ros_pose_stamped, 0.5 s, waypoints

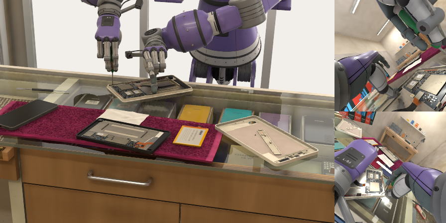R 589 -242 64, 10 4 -99, 98 16 10, 14, tips 15 33 125, 24 61 125, 6 61 126, -10 40 66. L 645 -115 47, 72 25 -64, -64 -9 -76, 46, tips 14 -5 122, 15 -90 124, 7 -44 74, -10 -40 66. Camera 1964 186 538, -90 -18 -39, -20 98 2
right_pose: {position: {x: 0.5891, y: -0.2416, z: 0.0644}, orientation: {x: 0.647, y: 0.760, z: 0.046, w: 0.025}}
right_gripper: {position: 0.0135}
right_thumb: {thumb_x: 0.0151, thumb_y: 0.0326, thumb_z: 0.1249}
right_index: {index_x: 0.0239, index_y: 0.0611, index_z: 0.1253}
right_middle: {middle_x: 0.0058, middle_y: 0.0612, middle_z: 0.1257}
right_ring: {ring_x: -0.0100, ring_y: 0.0402, ring_z: 0.0657}
left_pose: {position: {x: 0.6448, y: -0.1148, z: 0.0465}, orientation: {x: -0.702, y: 0.573, z: -0.222, w: 0.360}}
left_gripper: {position: 0.0465}
left_thumb: {thumb_x: 0.0138, thumb_y: -0.0052, thumb_z: 0.1224}
left_index: {index_x: 0.0147, index_y: -0.0896, index_z: 0.1243}
left_middle: {middle_x: 0.0066, middle_y: -0.0436, middle_z: 0.0740}
left_ring: {ring_x: -0.0098, ring_y: -0.0403, ring_z: 0.0657}

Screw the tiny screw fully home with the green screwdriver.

right_pose: {position: {x: 0.5915, y: -0.2430, z: 0.0626}, orientation: {x: 0.277, y: 0.959, z: 0.058, w: 0.000}}
right_thumb: {thumb_x: 0.0151, thumb_y: 0.0327, thumb_z: 0.1249}
right_index: {index_x: 0.0240, index_y: 0.0619, index_z: 0.1253}
right_middle: {middle_x: 0.0058, middle_y: 0.0613, middle_z: 0.1257}
right_ring: {ring_x: -0.0100, ring_y: 0.0402, ring_z: 0.0658}
left_pose: {position: {x: 0.6451, y: -0.1151, z: 0.0444}, orientation: {x: -0.702, y: 0.573, z: -0.221, w: 0.360}}
left_gripper: {position: 0.0479}
left_thumb: {thumb_x: 0.0114, thumb_y: -0.0043, thumb_z: 0.1207}
left_index: {index_x: 0.0151, index_y: -0.0895, index_z: 0.1242}
left_middle: {middle_x: 0.0066, middle_y: -0.0435, middle_z: 0.0736}
left_ring: {ring_x: -0.0098, ring_y: -0.0405, ring_z: 0.0657}
